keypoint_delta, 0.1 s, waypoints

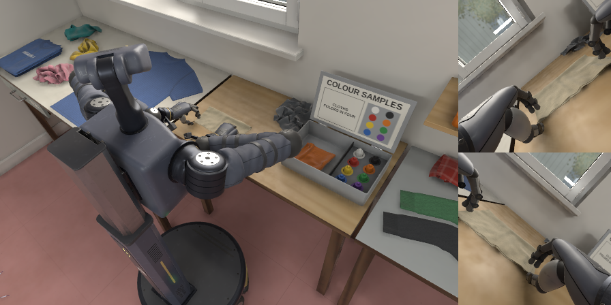R -106 980 952, 23 90 36, 48 -43 77, 16, tips 15 32 124, 24 62 125, 6 62 125, -10 40 65, -22 39 58. L -272 982 1091, 32 90 29, -67 43 -61, 27, tips 15 -26 125, 24 -67 125, 6 -68 126, -10 -40 66, -21 -39 59. Base. Camera 1006, -8 75 66, 99 11 0

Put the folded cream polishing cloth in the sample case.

R505479507479510467495508493t500494500i500506500m500506500r500500499l500500502 L505479506470509475492510494t500505500i500495500m500496500r500500499l500500500 B500500500
